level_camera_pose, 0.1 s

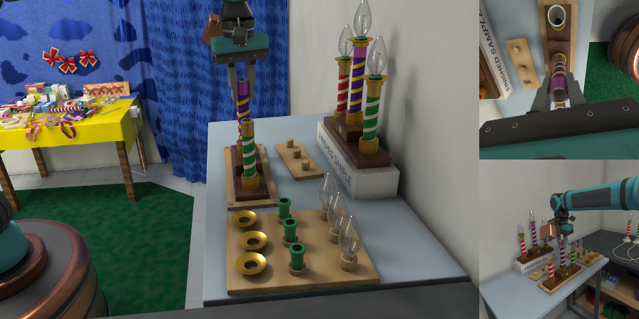R -7 231 773, 1 100 0, -97 1 -26, 25. Camera 430, -3 45 89, 100 6 0
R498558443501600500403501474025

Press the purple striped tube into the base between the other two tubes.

R498562443500600500404500474000
